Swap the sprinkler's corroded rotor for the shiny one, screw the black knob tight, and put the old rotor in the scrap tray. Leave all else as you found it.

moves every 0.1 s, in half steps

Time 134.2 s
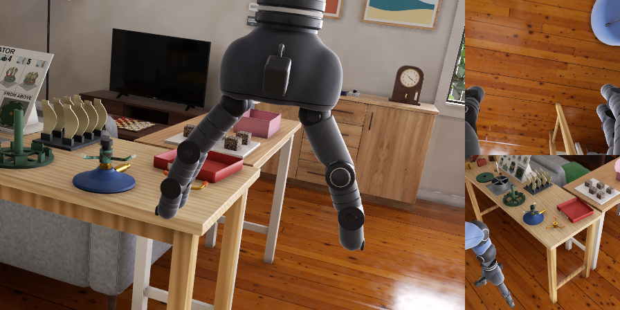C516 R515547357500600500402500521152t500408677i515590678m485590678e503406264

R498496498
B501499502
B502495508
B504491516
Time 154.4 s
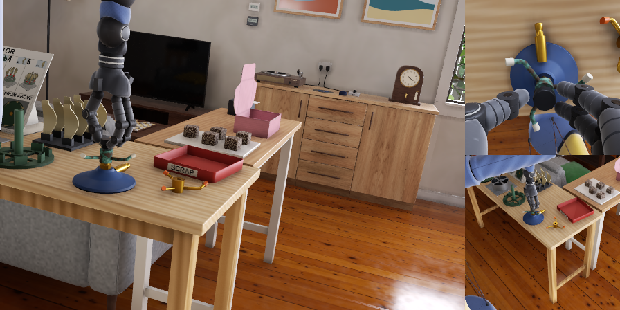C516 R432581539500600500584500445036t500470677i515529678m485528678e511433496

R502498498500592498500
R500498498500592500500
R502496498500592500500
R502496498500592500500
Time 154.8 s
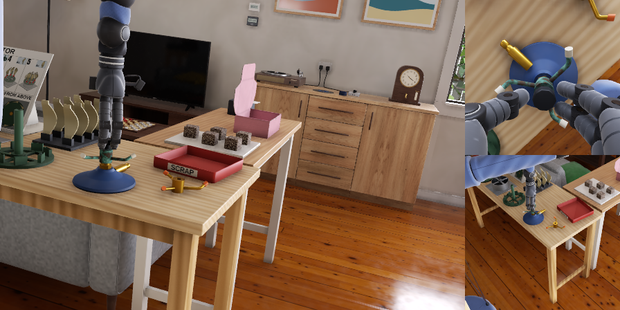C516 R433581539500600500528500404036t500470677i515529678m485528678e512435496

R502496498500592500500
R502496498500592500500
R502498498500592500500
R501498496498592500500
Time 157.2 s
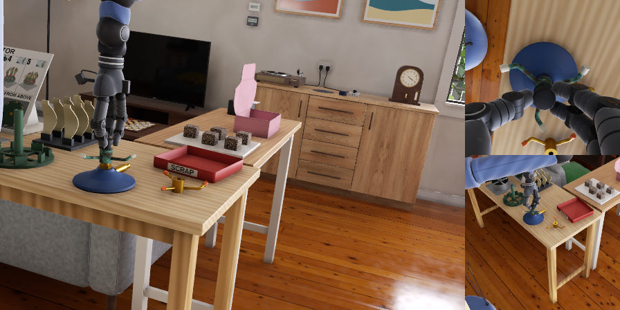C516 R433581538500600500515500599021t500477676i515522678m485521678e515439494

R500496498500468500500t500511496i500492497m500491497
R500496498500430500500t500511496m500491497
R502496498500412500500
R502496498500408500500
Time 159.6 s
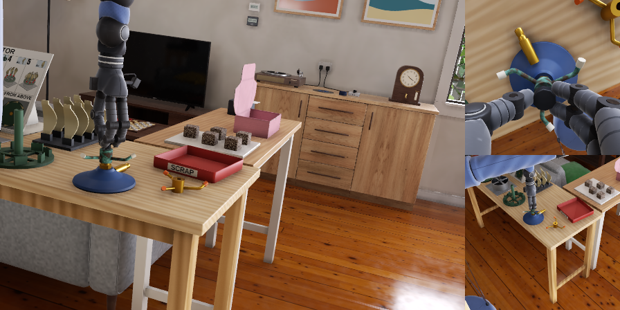C516 R432581539500600500572500431021t500478676i515521677m485521678e512434496

R499496496500408502500
R499496496502408502500
R499496496502408500500
R499496496500408500500
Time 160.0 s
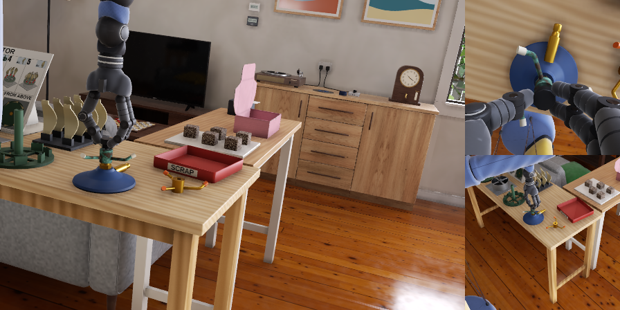C516 R432581538500600500599500486021t500478676i515521677m485521678e511432497

R499496496500408500500
R501496496502408500500t500509497i500494499m500493498
R501496496502408502500t500503499i500498499m500497499
R501496496500408502500t500499500i500501500m500501500
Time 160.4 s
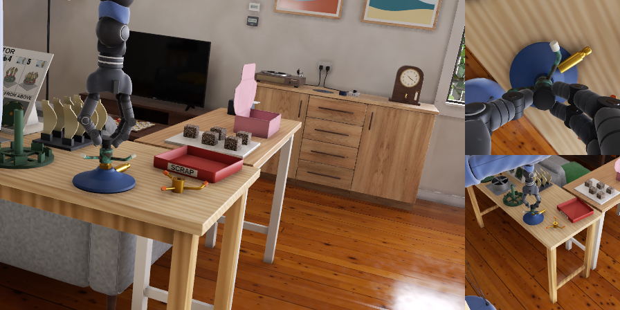C516 R432581538500600500579500562022t500477676i515522677m485521678e509429497

R501496496500434500500t500498500i500502500m500502500
R500496498500472500500t500497500i500503500m500504500
Rt500497500i500504500m500504500
Rt500495500i500504500m500506500
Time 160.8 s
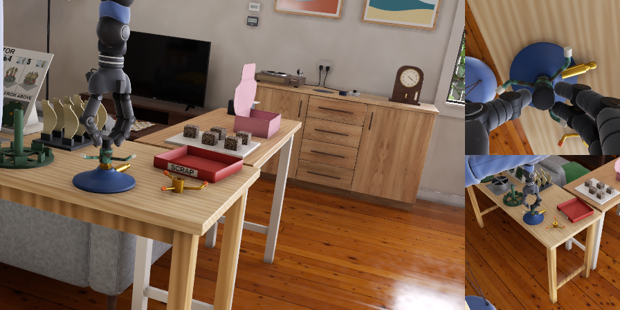C516 R433581538500600500564500577030t500473676i515525678m485525678e509428497

Ri500503500
Ri500502500
R499496496500524500500
R500496498500562500500
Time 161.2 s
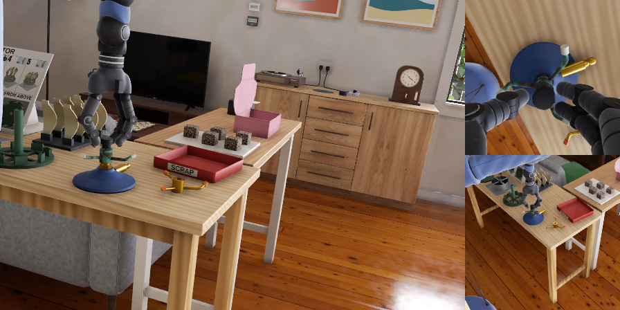C516 R433581538500600500574500567036t500470676i515528678m485529678e509428497

R500498498500586498500i500501500
R498498498500592498500
R498498498500592500500
R500496500500594500500
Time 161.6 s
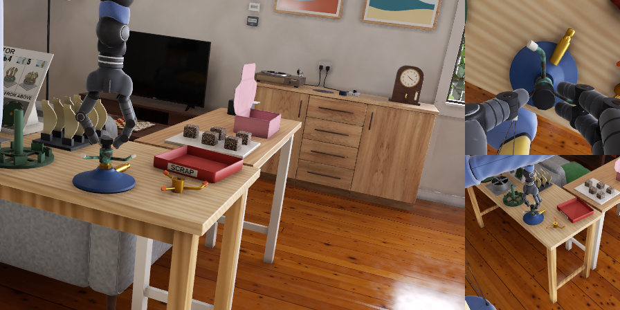C516 R432581538500600500600500503036t500470676i515529678m485529678e510431497

R500496500500592500500
R500496498500592498500
R502496500500592498500
R500496500502592500500
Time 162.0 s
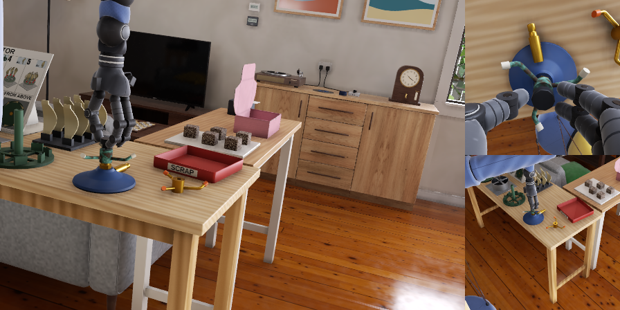C516 R433581539500600500577500436036t500470676i515529678m485529678e511433496

R500498498502592500500
R502498498500590500500
R502496498500592500500
R502496498500592500500
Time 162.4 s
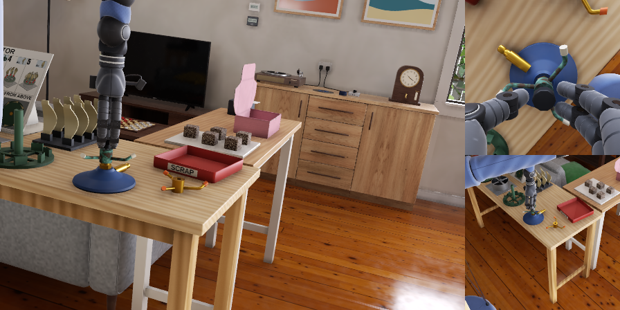C516 R433581539500600500516500401036t500470676i515529678m485529678e512434495

R502498498500592500500
R501498496500590500500
R501496496500592500500
R501496496500592500500
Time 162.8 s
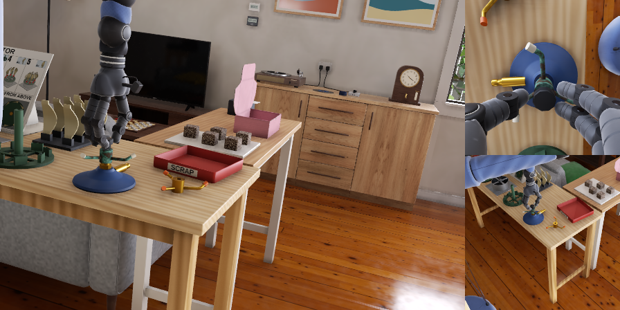C516 R433581539500600500448500414036t500470676i515529678m485529678e513435495

R501496496498592500500
R501498496498592500500
R499498496500594500500
R499496496500592500500
